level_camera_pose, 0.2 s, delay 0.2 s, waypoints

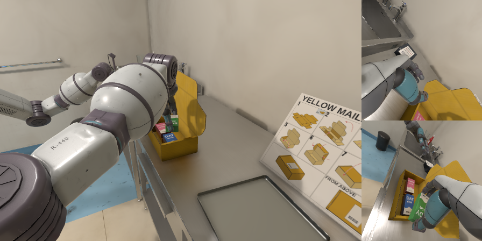R -45 356 692, 17 99 0, -2 1 100, 90, tips 21 4 154, 30 114 155, 5 114 154. L -166 321 999, 80 25 -55, -46 -33 -82, 40, tips 21 -28 153, 30 -88 154, 5 -88 155. Base. Camera 523, -1 46 89, 100 2 0
R489589423517599500498501600090t500500500i500500500m500500500 L459580500580525445454467418040t500500500i500500500m500500500 B500500500

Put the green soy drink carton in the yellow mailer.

R495595449516599506468500595075t500528499i500484501m500489499 L458580500580525445454467418039
